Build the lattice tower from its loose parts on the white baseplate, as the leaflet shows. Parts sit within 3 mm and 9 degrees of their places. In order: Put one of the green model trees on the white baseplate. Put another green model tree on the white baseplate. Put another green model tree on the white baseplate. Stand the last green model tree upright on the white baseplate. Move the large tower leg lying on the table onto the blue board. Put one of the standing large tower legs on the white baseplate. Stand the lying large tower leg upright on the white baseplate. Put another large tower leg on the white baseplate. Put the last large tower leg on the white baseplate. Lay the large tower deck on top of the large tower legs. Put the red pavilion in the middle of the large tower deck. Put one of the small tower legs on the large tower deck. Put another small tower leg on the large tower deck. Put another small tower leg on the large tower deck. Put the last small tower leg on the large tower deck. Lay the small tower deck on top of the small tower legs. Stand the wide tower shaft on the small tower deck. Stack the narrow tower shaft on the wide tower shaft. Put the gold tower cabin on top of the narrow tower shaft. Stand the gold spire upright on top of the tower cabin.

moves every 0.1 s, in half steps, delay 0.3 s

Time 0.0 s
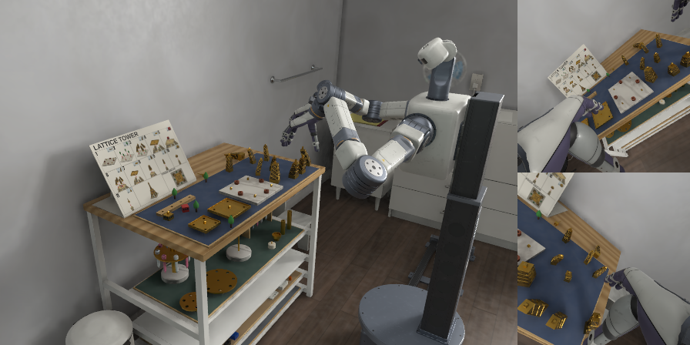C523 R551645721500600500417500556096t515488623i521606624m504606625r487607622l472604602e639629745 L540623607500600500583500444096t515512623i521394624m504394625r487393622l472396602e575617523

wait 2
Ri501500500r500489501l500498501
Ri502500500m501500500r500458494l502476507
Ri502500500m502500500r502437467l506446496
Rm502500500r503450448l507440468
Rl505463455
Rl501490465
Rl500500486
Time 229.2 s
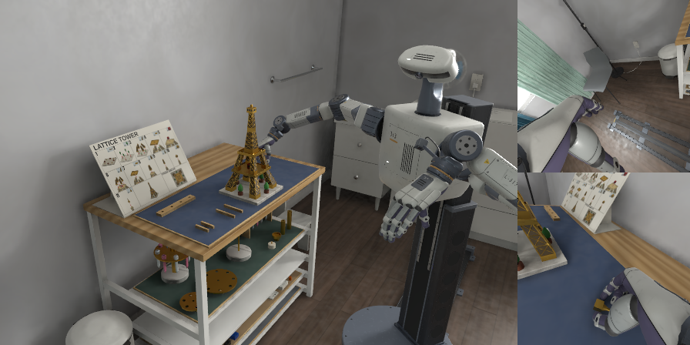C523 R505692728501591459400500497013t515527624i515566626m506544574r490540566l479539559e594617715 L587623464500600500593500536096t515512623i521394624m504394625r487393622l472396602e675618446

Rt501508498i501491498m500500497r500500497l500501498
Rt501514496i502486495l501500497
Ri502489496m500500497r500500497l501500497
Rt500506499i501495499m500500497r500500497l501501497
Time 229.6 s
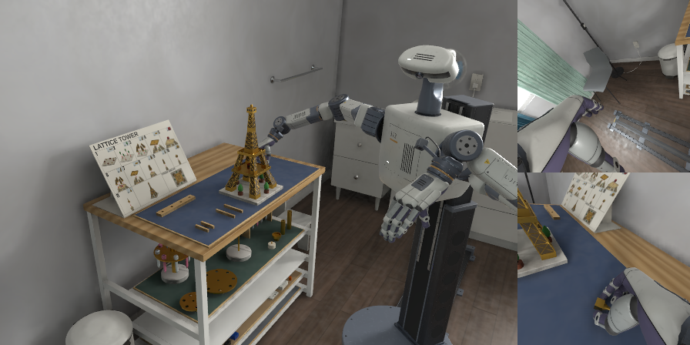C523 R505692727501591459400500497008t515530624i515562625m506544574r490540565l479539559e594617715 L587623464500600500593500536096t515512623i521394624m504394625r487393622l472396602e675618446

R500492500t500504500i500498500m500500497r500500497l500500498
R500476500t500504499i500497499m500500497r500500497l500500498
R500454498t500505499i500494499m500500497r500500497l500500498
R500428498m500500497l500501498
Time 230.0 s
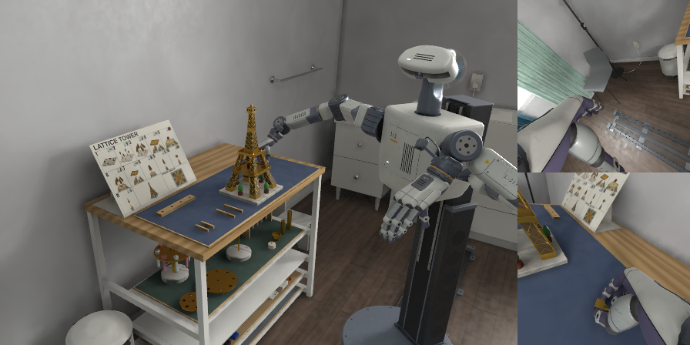C523 R505692727501591459400500497004t515532623i516559624m506544570r490540561l479540555e594617715 L587623464500600500593500536096t515512623i521394624m504394625r487393622l472396602e675618446

R500406496
R499388494t501508498i501493497m500501497r499501499l500501499
R497382490t501510498i501491497l500501499
R497378486t501511497i501490497r500501499l500501499
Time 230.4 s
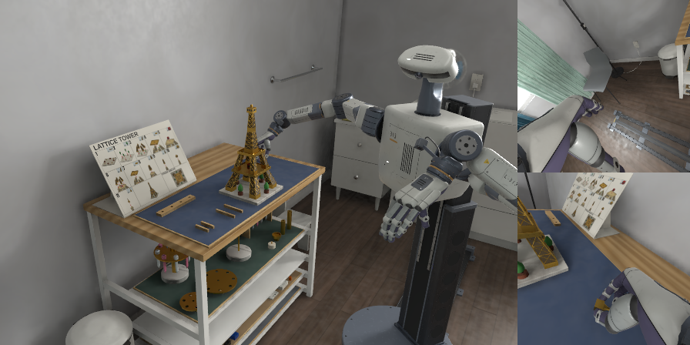C523 R505684727501591459400500498005t515532624i516559625m507544566r490540558l479540553e598615716 L587623465500600500593500536096t515512623i521394624m504394625r487393622l472396602e675618446

R498388482506494501500t501513496i502488496m500500499r500501499l500501499
R498404482520488502500t501514496i502486495
R494416477530482503500t502515495i503485494r500501499e500490500
R494422475536478503500r500501499
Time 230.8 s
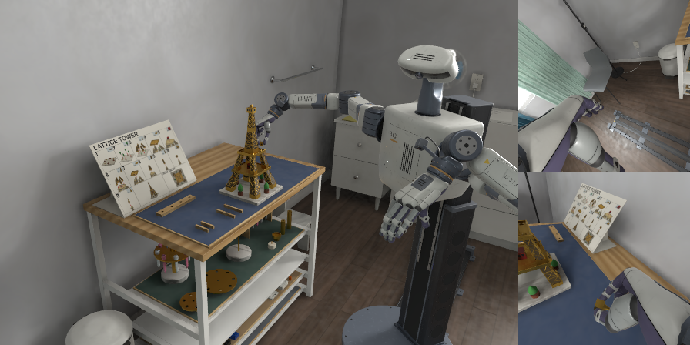C523 R505659725501591459400500498004t515533624i516559625m507545563r490541557l478541552e603611717 L587623464500600500593500536096t515512623i521394624m504394625r487393622l472396602e675618446

R495422471536476503500
R497424470536478505500
R495426465533478507500
R495428463533478509500t501513496i501488495
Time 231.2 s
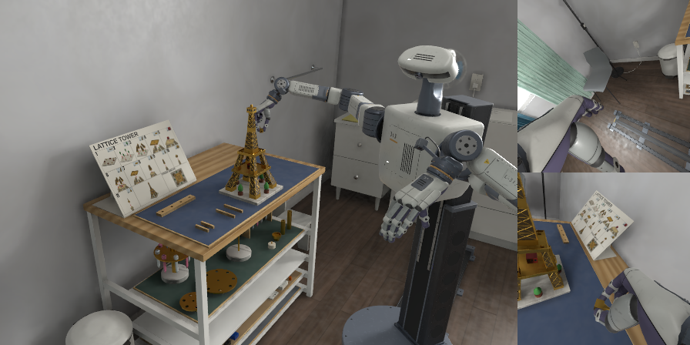C523 R504645722502597476401499487004t515533624i516558625m507545563r490542556l478542551e604609717 L587623464500600500593500536096t515512623i521394624m504394625r487393622l472396602e675618446

R496430459533478509500t502514496i502486495
R496432455535478511500t501509497i501491497
R495436449533478513500t501507498i501493498
R495440445533478513500t501505498i500494498
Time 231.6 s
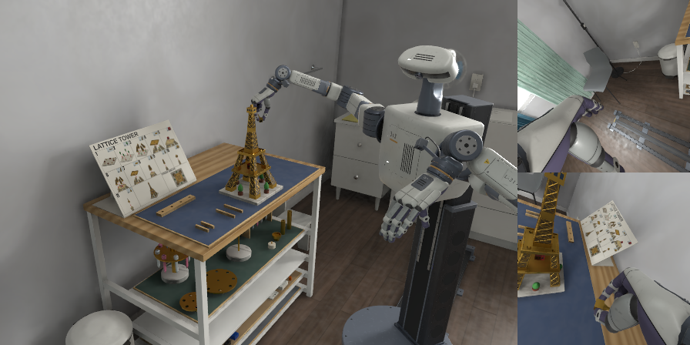C523 R503628716499600502404500471004t515533624i516559625m507545563r490543556l478542551e603606717 L587623464500600500593500536096t515512623i521394624m504394625r487393622l472396602e675618446

R493444443533478515500
R494448439533478515500
R494454435531478517500m500500501
R494460431530478519500e478508498
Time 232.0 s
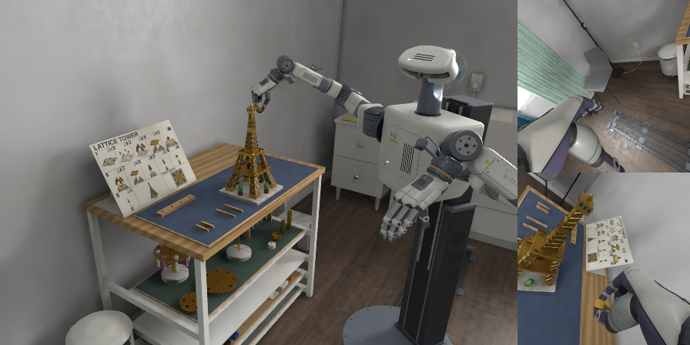C523 R502616707488596524410500457005t516532624i516559625m507545563r490543556l478542551e601605716 L587623464500600500593500536096t515512623i521394624m504394625r487393622l472396602e675618446

R493464429530478521500e480506496
R493466429528478521500
R493470427528478521500
R493470427526478523500
